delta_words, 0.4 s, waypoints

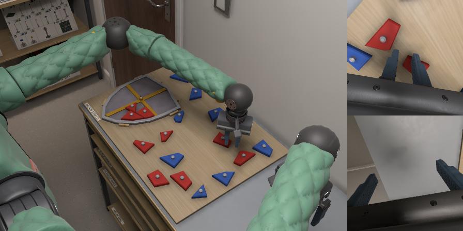R 287 812 522, 0 100 0, -59 0 81, 110. L 191 1012 896, 0 100 0, -96 0 29, 25. Base. Camera 1084, -1 70 71, 100 1 0

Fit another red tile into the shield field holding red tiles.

R right 0 tipaway 0 L right 43 down 12 near 25 cw 4 B500500500
